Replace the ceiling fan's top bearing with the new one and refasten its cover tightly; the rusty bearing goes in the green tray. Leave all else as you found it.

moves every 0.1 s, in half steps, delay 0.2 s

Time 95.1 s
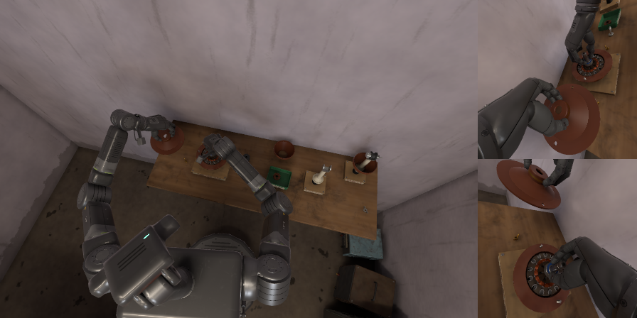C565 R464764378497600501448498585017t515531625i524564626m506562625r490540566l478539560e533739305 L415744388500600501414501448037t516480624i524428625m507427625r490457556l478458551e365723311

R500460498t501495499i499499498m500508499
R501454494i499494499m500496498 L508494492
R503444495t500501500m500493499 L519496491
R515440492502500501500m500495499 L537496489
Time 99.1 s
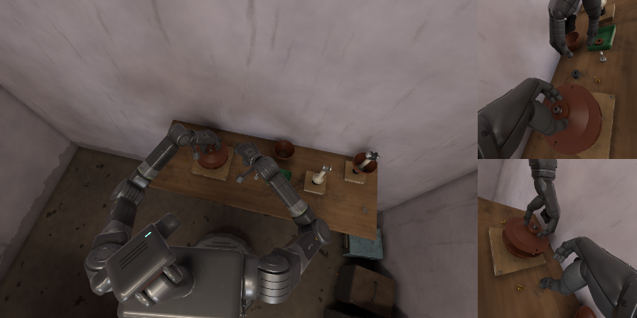C565 R499752364487597522450474583040t515519624i523574625m506575625r490540566l478539560e566742281 L464760378500600498413499450037t515480625i524429625m507427625r490457556l478458551e390733316

L498514499
L498514499
L498516499
L498518499
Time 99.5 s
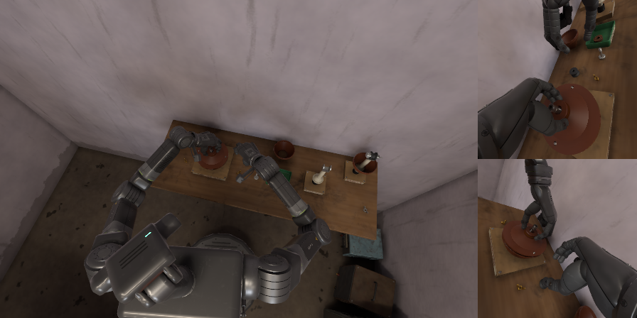C565 R499752364487597522450474583040t515519624i523574625m506575625r490540566l478539560e566742281 L464764378501600498413500450037t516480625i524429625m507427625r490457556l478458551e390735315

L498518499
hold
hold
hold
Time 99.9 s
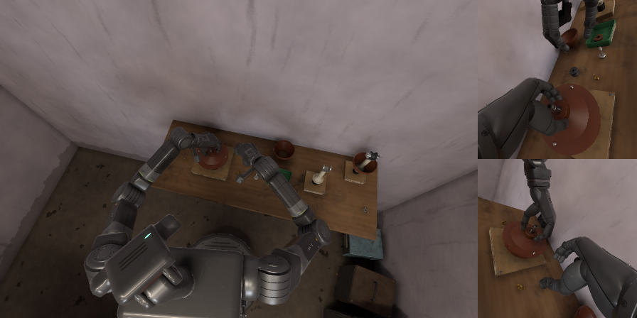C565 R499752364487597522450474583040t515519624i523574625m506575625r490540566l478539560e566742281 L464765378501600499413500450037t516480625i524429625m507428625r490457556l478458551e390735315

L497502497
L497498497t501482496i499508498m500508497
L498496499t500494499i499503499m500503499
Lt500501500i500499500m500499500
Lt500501500i500499500
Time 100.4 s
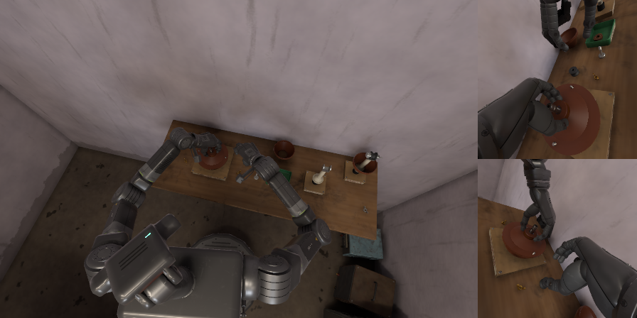C565 R499752364487597522450474583040t515519624i523574625m506575625r490540566l478539560e566742281 L464765378501600499413500450037t516480625i524429625m507427625r490457556l478458551e390735315

Lt500501500i500499500m500498500
Lt500502500i500498500m500498500
Lt500505500i500495500m500496500r500501501l500501501
Lt500503499m500496500r500500503l501503503
Lm500498500r500501504l500501504
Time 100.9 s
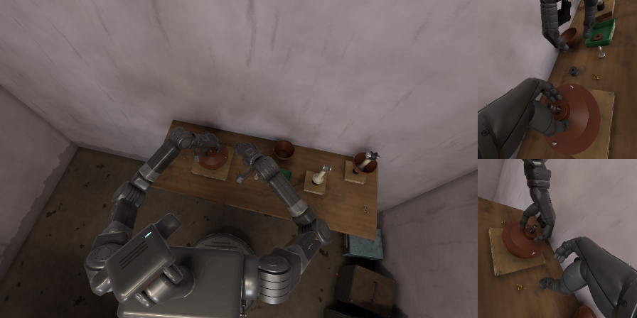C565 R499752364487597522450474583040t515519624i523574625m506575625r490540566l478539560e566742281 L464765378500600498413499450042t516483625i524426625m507425625r490457556l478458551e390735315

Lt499499500r500503505l500501503
L500496498r500502506l501500505
L500486498
L500472498r500499503l501500504
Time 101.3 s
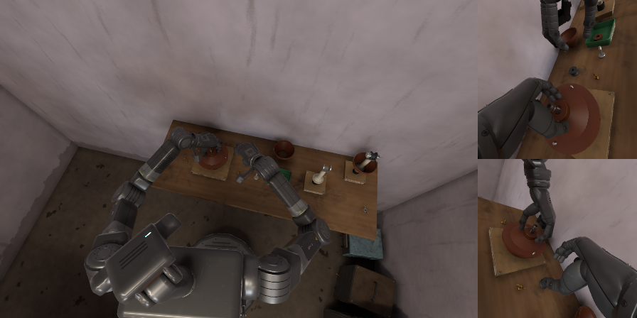C565 R499752364487597522450474583040t515519624i523574625m506575625r490540566l478539560e566742281 L464765378500600498413499450049t516486624i524422625m507421625r490459560l478460554e390735315

L498448499r500500502l500500502
L493432497
L470428497
L446438496
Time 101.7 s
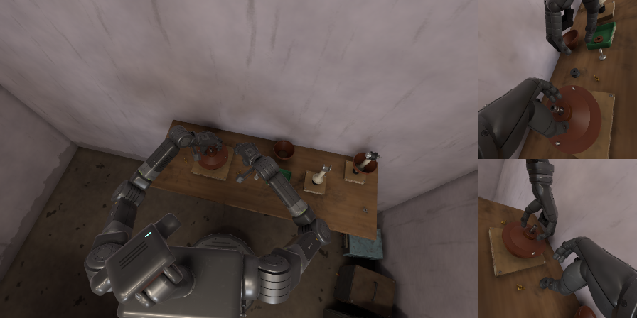C565 R499752364487597522450474583040t515519624i523574625m506575625r490540566l478539560e566742281 L464761378500600498413500450048t515485625i524422625m507421625r490459565l479461559e390734316

L421460496
L417478497
L429490496
L454494497
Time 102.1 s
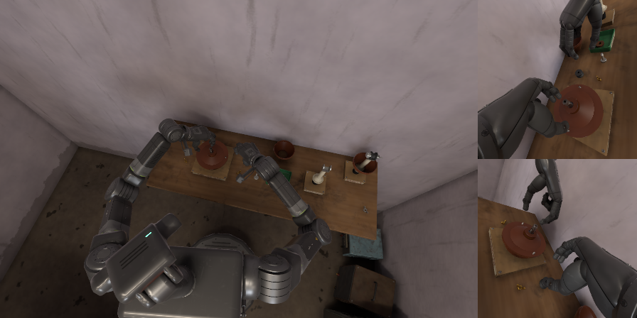C565 R499752364487597522450474583040t515519624i523574625m506575625r490540566l478539560e566742281 L456749378500600499413500450048t515485625i524422625m507421625r490460566l479461559e384730317

L479496497
L493498497
hold
hold
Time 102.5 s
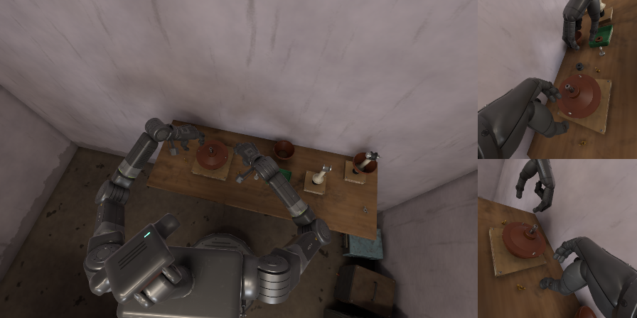C565 R499752364487597522450474583040t515519624i523574625m506575625r490540566l478539560e566742281 L446748378501600498413500450048t515485625i524422625m507421625r490460566l479461559e377729314

hold
Li499498501m500501500
Lt500506501i498491502m499510497
Lt500516501i495482501m498528479
Lt500522499i494478498m499532460
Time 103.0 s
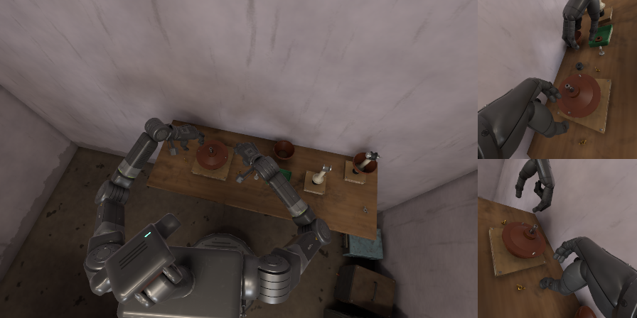C565 R499752364487597522450474583040t515519624i523574625m506575625r490540566l478539560e566742281 L446748378500600498413499450049t515486625i524420626m507422625r490460566l479461559e377729314

Lt500520498i493483497m501520462
Lm501506474
Lm501502491
Lm500500494
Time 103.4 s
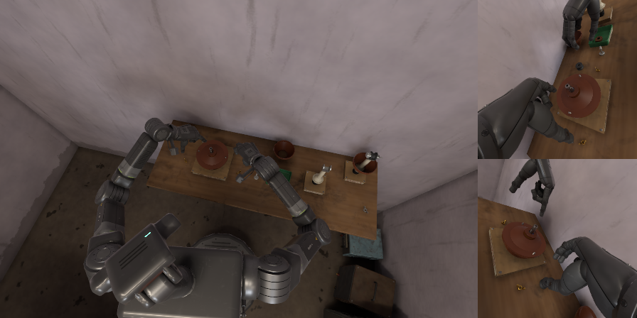C565 R499752364487597522450474583040t515519624i523574625m506575625r490540566l478539560e566742281 L446748378500600498413499450069t515509624i516395624m506456583r490460566l479461559e377729314

Lm500500497
hold
hold
hold
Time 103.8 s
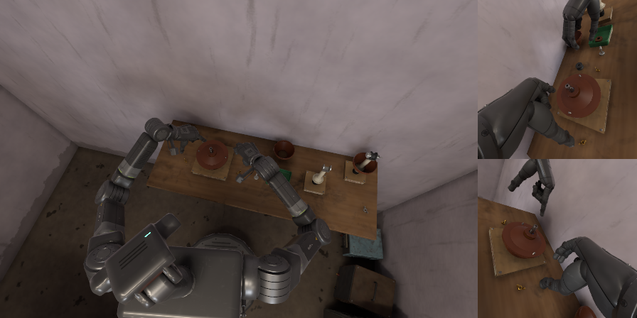C565 R499752364487597522450474583040t515519624i523574625m506575625r490540566l478539560e566742281 L446748378500600498413500450071t515512623i515396624m506456574r490460566l479461559e377729314

hold
Rt500495501i499506502m500494497
Rt500485501i497517502m499481484
Rt500475500i494525500m499472466
Rt501475498i494523497m500478460
Rt500484497i495513496m501490469
Rt500493498m501498488
